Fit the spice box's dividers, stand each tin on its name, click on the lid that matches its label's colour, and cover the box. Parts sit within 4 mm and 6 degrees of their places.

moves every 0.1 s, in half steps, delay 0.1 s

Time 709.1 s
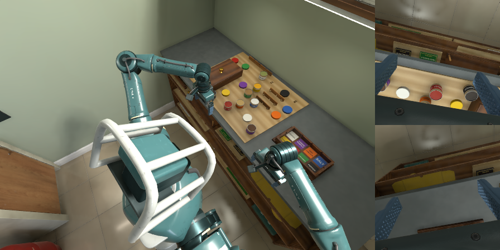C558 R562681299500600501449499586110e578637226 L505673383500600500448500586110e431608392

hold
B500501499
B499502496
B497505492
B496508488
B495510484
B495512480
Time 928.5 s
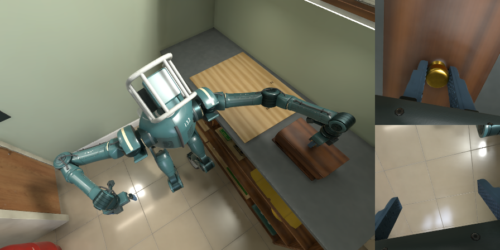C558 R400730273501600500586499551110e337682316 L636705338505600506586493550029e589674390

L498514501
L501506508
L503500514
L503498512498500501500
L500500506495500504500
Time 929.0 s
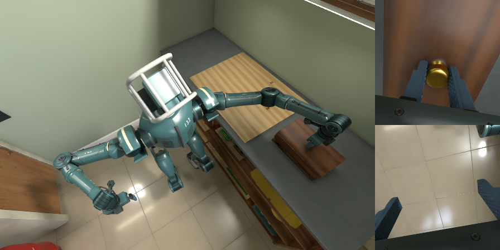C558 R400730273501600500586499551110e337682316 L637708339504600505586494550029e589675393

L502502506493500505500
L502504504493500503500
L501502502494500502500
hold
hold
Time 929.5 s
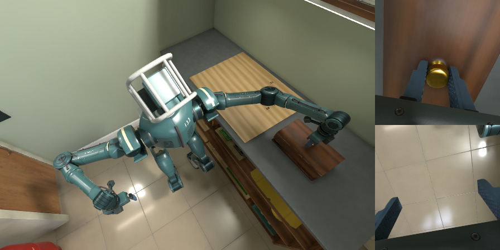C558 R400730273501600500586499551110e337682316 L637710340501600500586499551029e589676395

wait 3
L498496501
hold
L498496501
L498496501
hold
hold
L498506501
L498516501
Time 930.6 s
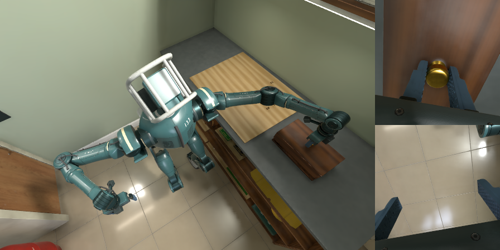C558 R400730273501600500586499551110e337682316 L637710340501600500586499551029e589676395

L500518500
L501516502
L499512503
L498508501
Le500494500
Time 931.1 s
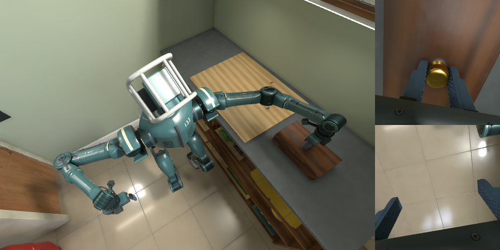C558 R400730273501600500586499551110e337682316 L637715340501600499586500551029e589678396

hold
hold
hold
L499502503502500499519
L499496503
L499476503
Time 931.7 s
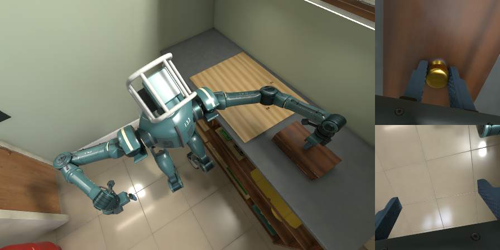C558 R400730273501600500586499551110e337682316 L637715340501600500586499551036e589677397

L498454501500500500539
L489442505
L476436510
L446440522
L420446530e492488559
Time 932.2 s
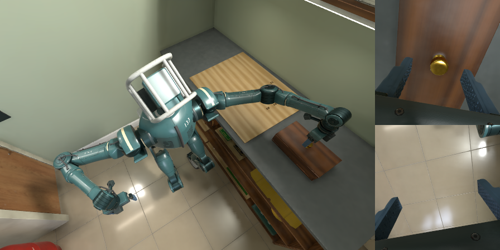C558 R400730273501600500586499551110e337682316 L633701342501600499586499551079e589674399

L417452534e489478563
L424460531e486470555
L433468525e485468547
L444474521e486476536
L461482516502500504500e490482523
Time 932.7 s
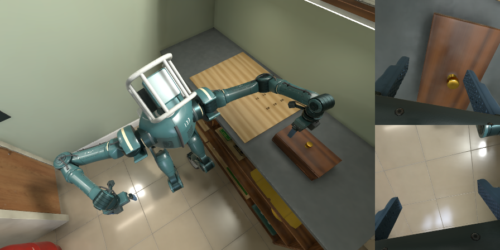C558 R399730273501600500586499551110e337682316 L611689351502600499586498551080e585667414

L481494508
L496500502
hold
hold
hold
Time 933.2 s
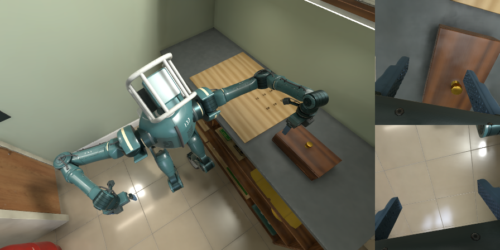C558 R400730273501600500586499551110e337682316 L609688352501600500586499551080e585666415

hold
hold
hold
hold
hold
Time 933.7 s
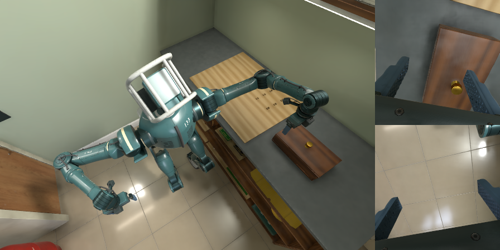C558 R400730273501600500586499551110e337682316 L609688352501600500586499551080e585666415

hold
hold
hold
hold
hold
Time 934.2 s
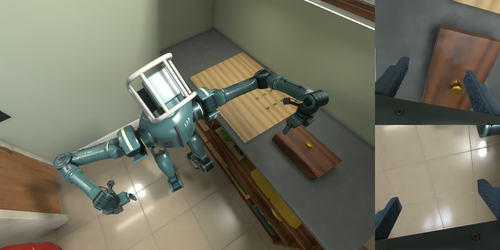C558 R400730273501600500586499551110e337682316 L609688352501600500586499551080e585666415

done
